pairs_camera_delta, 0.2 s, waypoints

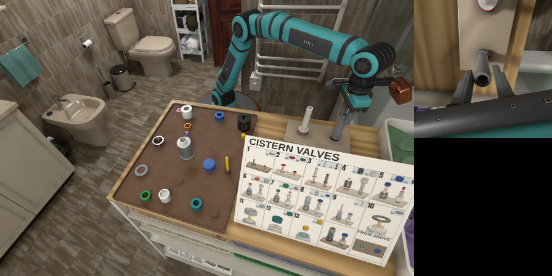R 495 -73 802, 10 66 74, 6 -75 66, 34. Base. Camera 737, -11 -66 -74

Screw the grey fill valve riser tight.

position x=-1 y=+0 z=+0 rotation rx=-3.5 ry=-23.0 rz=-26.5 | base forward=+0 left=+0 turn_left=+0.0
